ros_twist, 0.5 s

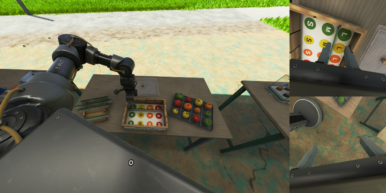R 461 -369 549, 0 0 -100, 91 -42 0, 110. L 443 298 136, 0 -1 -100, 88 47 0, 36. Base. Head 26 52. Camera 117 34 717, 55 27 -79, 44 -90 0

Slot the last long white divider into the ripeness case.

right_twist: {linear: {x: 0.000, y: 0.000, z: 0.000}, angular: {x: 0.00, y: 0.00, z: 0.00}}
right_gripper: {position: 0.110}
left_twist: {linear: {x: -0.075, y: 0.219, z: -0.002}, angular: {x: 0.00, y: 0.00, z: 0.14}}
left_gripper: {position: 0.036}
cmd_vel: {linear: {x: 0.000, y: 0.000}, angular: {z: 0.000}}
head: {pan: 0.00, tilt: 0.00}
